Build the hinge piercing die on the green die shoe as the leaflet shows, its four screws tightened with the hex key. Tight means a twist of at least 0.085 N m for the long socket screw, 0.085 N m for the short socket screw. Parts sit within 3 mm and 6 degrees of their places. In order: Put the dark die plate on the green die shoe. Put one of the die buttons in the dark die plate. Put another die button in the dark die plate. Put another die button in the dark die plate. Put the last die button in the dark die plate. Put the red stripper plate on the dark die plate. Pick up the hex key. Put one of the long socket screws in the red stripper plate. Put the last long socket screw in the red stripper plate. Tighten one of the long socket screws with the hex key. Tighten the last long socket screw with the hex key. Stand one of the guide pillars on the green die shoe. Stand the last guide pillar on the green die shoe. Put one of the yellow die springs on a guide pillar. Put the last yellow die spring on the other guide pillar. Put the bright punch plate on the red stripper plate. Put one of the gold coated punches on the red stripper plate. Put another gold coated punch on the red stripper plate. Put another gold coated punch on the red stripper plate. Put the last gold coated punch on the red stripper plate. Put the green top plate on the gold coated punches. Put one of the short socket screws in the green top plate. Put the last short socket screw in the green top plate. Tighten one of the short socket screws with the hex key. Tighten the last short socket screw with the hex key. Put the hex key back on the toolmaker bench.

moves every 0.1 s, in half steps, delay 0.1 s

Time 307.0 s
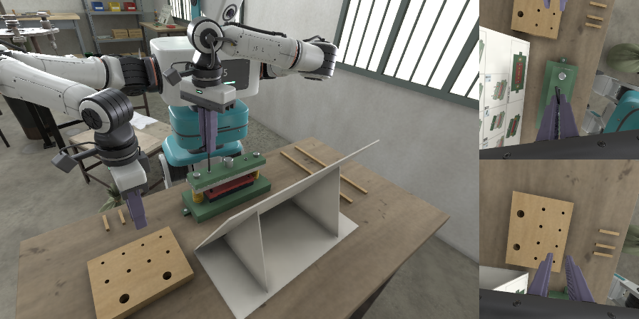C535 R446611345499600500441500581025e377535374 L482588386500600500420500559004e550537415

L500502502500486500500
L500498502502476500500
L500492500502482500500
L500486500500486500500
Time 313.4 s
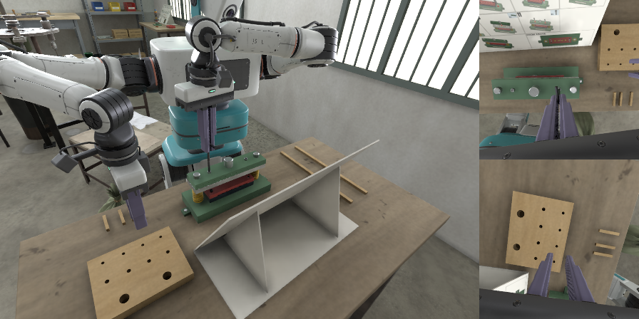C535 R446611345499600500441500581025e377535374 L481587386500600500424500435004e549529417

hold
L500504500
hold
hold
L500502500500528500500
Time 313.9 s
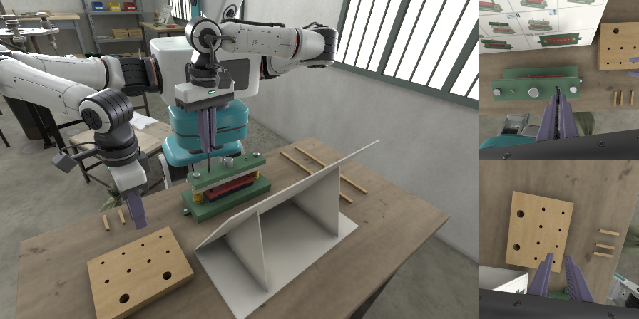C535 R446611345499600500441500581025e377535374 L481588386500600500423500436004e549529417

L502502500500550500500
L502502500500536500500
L500502500500514500500
hold
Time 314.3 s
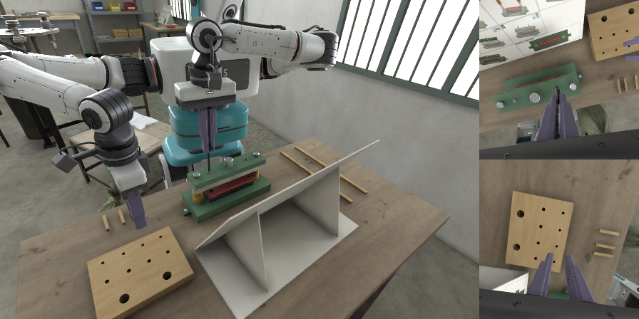C535 R446611345499600500441500581025e377535374 L482588386500600500411500455004e549531416

L500502500
L500502500500504500500
L500502500500526500500
L502502500500546500500e500504498
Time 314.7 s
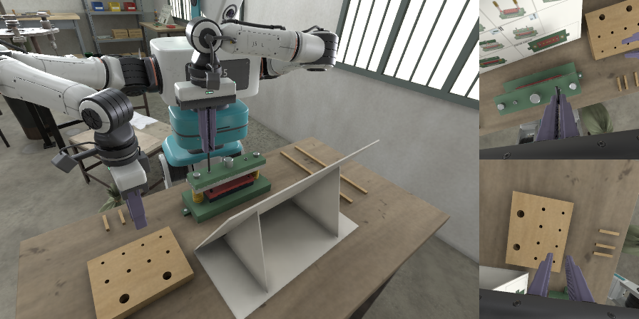C535 R446611345499600500441500581025e377535374 L482588386500600500410500457004e549531416

L500502500500534500500
L500502500500512500500
hold
hold
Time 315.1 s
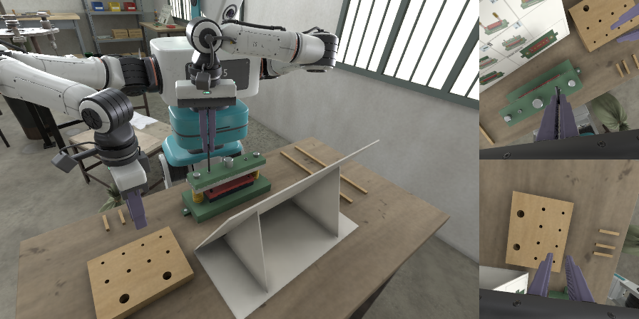C535 R446611345499600500441500581025e377535374 L482588386500600500402500479004e549532416

L500502500500528500500
L502502500500550500500
L500502500500536500500
hold
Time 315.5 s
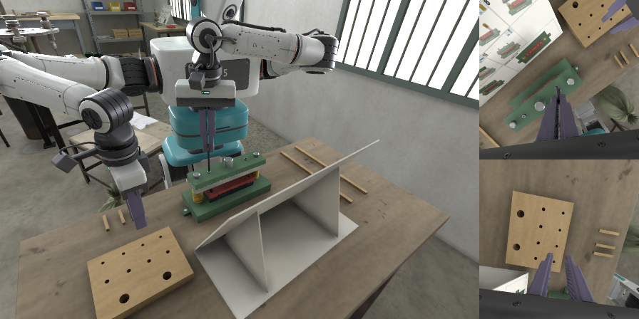C535 R446611345499600500441500581025e377535374 L482588386500600500400500498004e550533416

L500502500500502500500
hold
L500502500500508500500
L502502500500546500500
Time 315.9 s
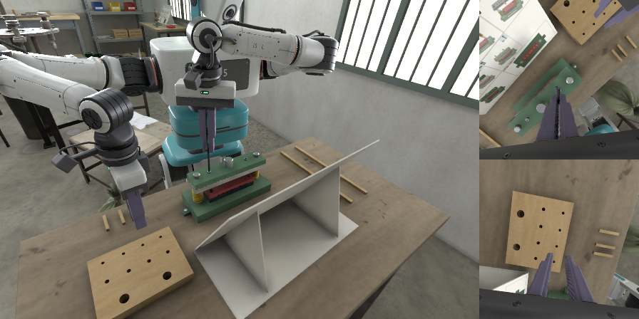C535 R446611345499600500441500581025e377535374 L482588386500600500400500504004e550534416

L502502500500580500500e502510498
L502502502500560500500
L500502502500522500500
hold
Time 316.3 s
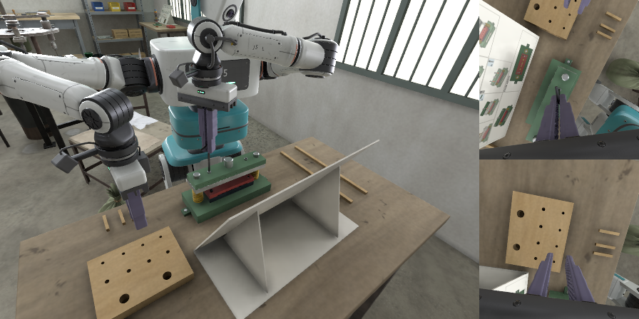C535 R446611345499600500441500581025e377535374 L482588386500600500408500540004e550535415

hold
L500502500502546500500
L502502500502586498500
L502502500502562500500
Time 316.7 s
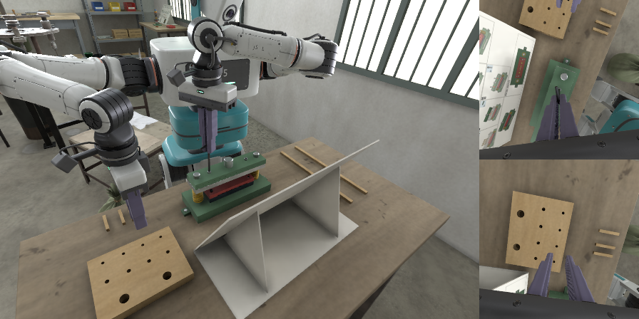C535 R446611345499600500441500581025e377535374 L482588386500600500417500556004e550536415

L502502502500522500500
L500502502
hold
L500502500502498500500
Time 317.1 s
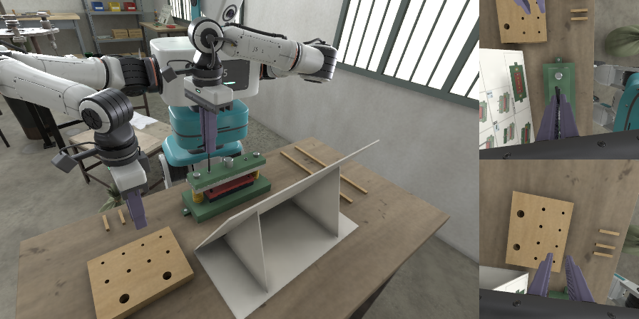C535 R446611345499600500441500581025e377535374 L482588386500600499436500577004e550538414

L500500500502486500500
L500498502502476500500e498488502
L500492502500482500500
L500486502500486500500
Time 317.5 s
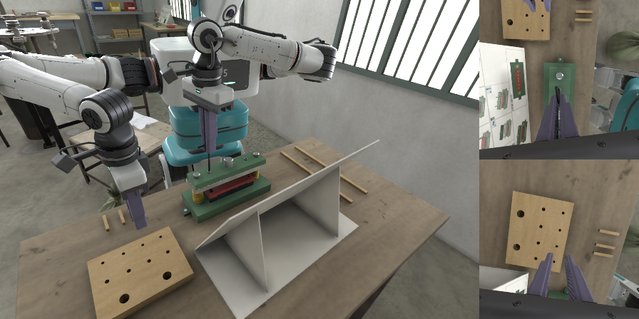C535 R446611345499600500441500581025e377535374 L482588386500600500431500572004e550537415

L500488502502456500500
L498496500500418500500
L498500498500400500500e499480506
L498500498500396500500
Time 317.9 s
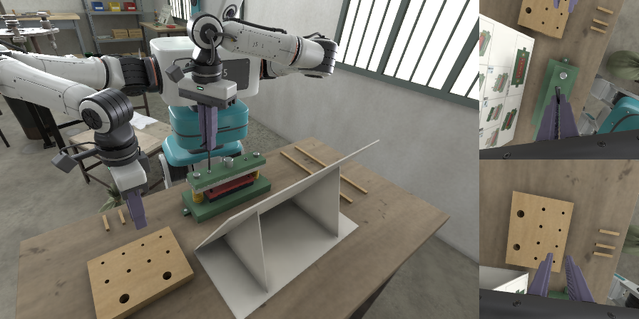C535 R446611345499600500441500581025e377535374 L482586386500600500409500542004e549535415

L498498500500396500500
L500500500500398500500e501480508
L500500498500398500500
L500500498500396500500
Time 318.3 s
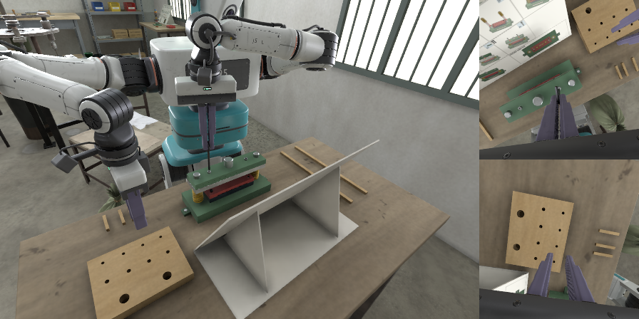C535 R446611345499600500441500581025e377535374 L482586386500600500406500466004e549530417

L498500498500396500500e498478509
L500500498500396500500
L500500500500396500500e496474511
L500500498500396500500
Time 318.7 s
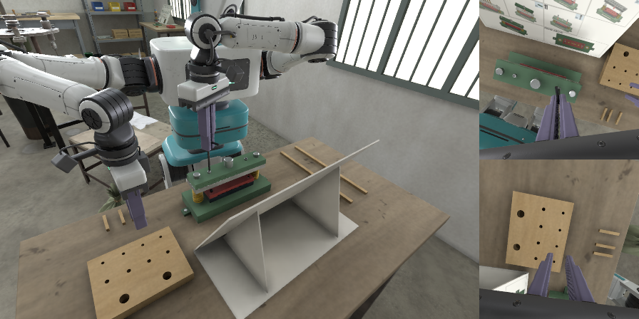C535 R446611345499600500441500581025e377535374 L481586385500600500458500409004e549526418

L500498498500398500500e496474513
L500500500500398502500
L502500500500396500500e494472513
L502500498500404500500
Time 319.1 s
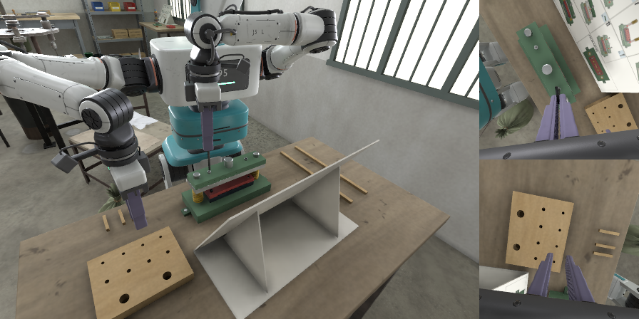C535 R446611345499600500441500581025e377535374 L481586385500600500534500406004e548520421

L500506498500440500500
L500514500500484500500
L498512500500526500500
L498508500500556500500e505516493
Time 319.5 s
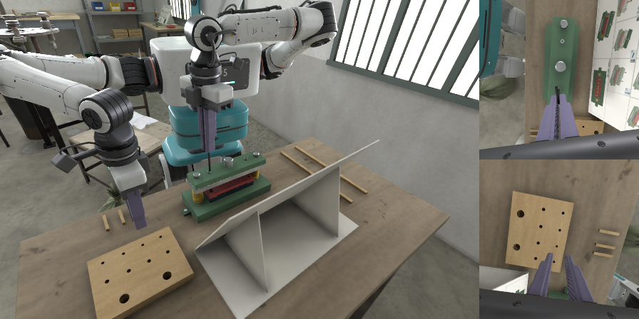C535 R446611345499600500441500581025e377535373 L482587385500600500572500431004e547517422

L500508500500570500500e507518493
L500508500500568502500e506520491
L500508500500544502500
L500508500500518500500
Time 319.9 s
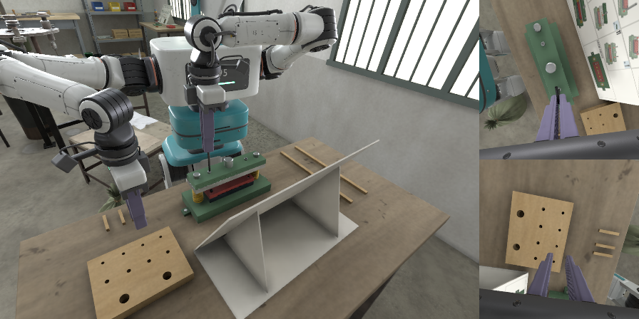C535 R446611345499600500441500581025e377535374 L482587385500600500534500406004e548520421

hold
hold
L500504498500512500500
L500502498500524500500
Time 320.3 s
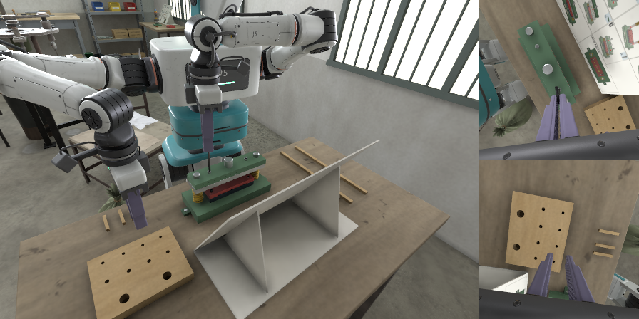C535 R446611345499600500441500581025e377535374 L481587385500600500527500404004e548521421

L502500498500528500500
L502500500500526500500
L502502502500526500500
L501502504500528500500
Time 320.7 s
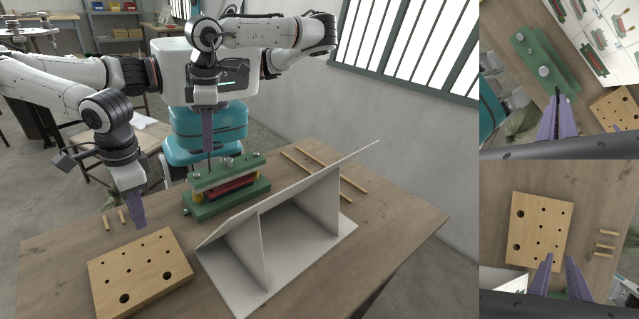C535 R446611345499600500441500581025e377535374 L482587385500600500510500400004e548523420

L499502504500526500500
L498502502500526500500e498502498
L496502501500526500500
L496502501500526500500
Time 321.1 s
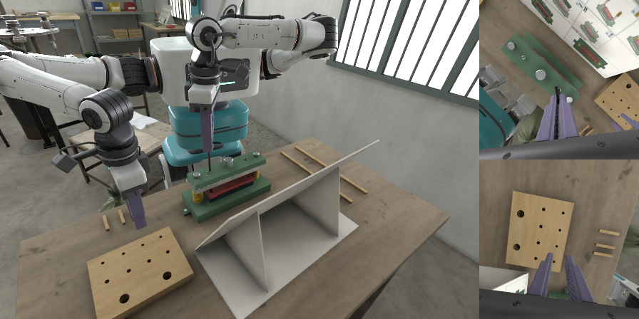C535 R446611345499600500441500581025e377535374 L482587386500600500490500401004e549524419

L498502498500526500500
L500502498500526502500
L502500498500526502500
L502500500500524500500
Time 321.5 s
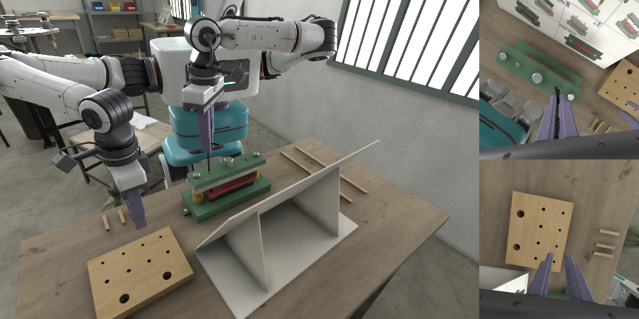C535 R446611345499600500441500581025e377535374 L481587386500600500472500404004e549526419

L500502500500514498500
L500504500
hold
L502502500500500500500
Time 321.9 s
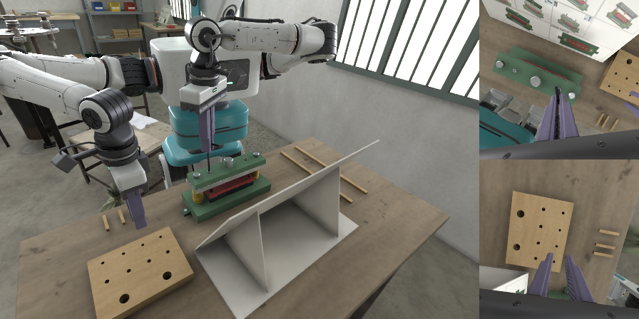C535 R446611345499600500441500581025e377535374 L481588386500600500459500409004e549527418

hold
hold
hold
L502502500500528500500e500500500
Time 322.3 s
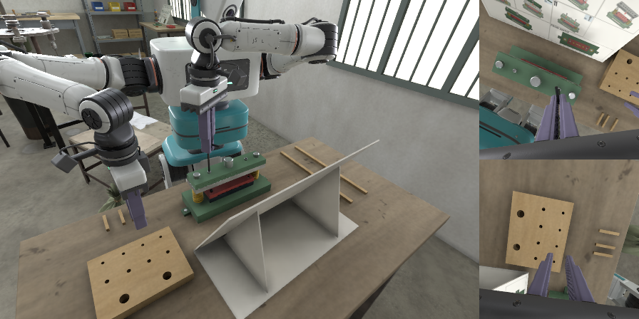C535 R446611345499600500441500581025e377535374 L481588386500600500459500409004e549527418

L502502502500550500500
L502502502500536498500
L500502500
hold
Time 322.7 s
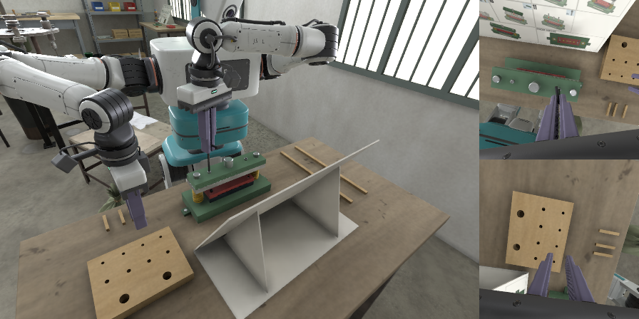C535 R446611345499600500441500581025e377535374 L481588386500600500438500421004e549528418

L500502500500500500500
L502502500500504500500
L502502500500528500500
L502502500500548500500
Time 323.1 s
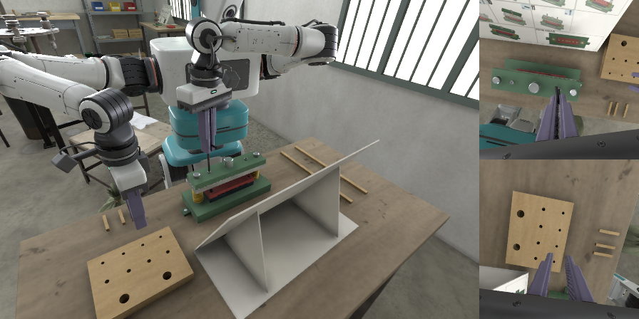C535 R446611345499600500441500581025e377535374 L481588386500600500437500422004e549528418

L500502500500534498500
L500502500500512498500
hold
hold
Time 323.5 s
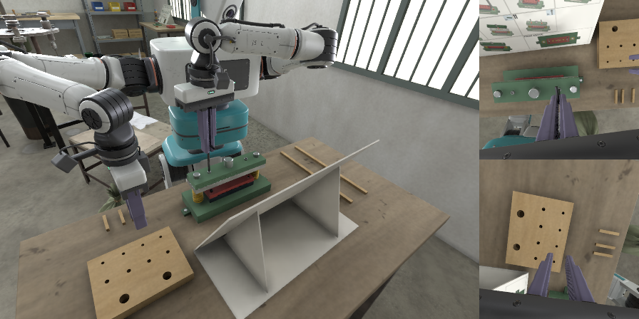C535 R446611345499600500441500581025e377535374 L481588386500600500421500438004e549530417

L502502502500546500500e504508497
L502502502500586500500
L502502502500564500500
hold
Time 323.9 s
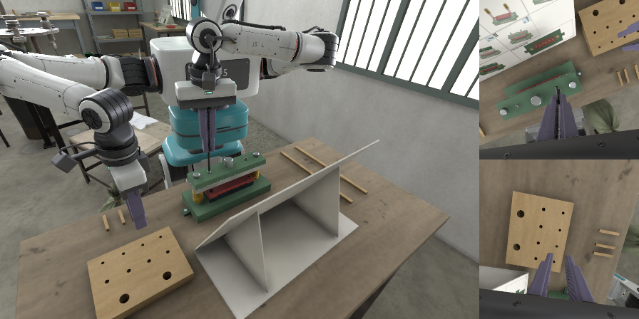C535 R446611345499600500441500581025e377535374 L482588386500600500404500472004e550532416

L500502500500504500500
hold
L500502500500506500500
L500502500500528500500e500500500
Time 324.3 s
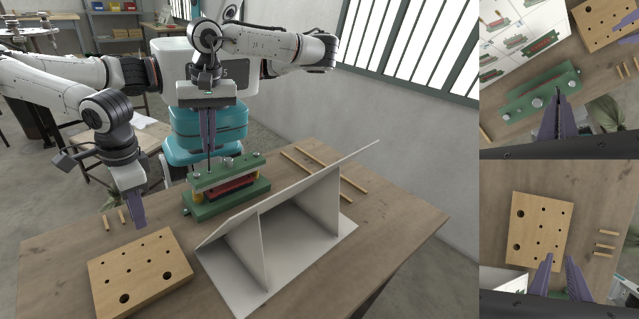C535 R446611345499600500441500581025e377535374 L482588386500600500403500476004e550532416

L500502500500546500500
L500502500500536500500
hold
hold
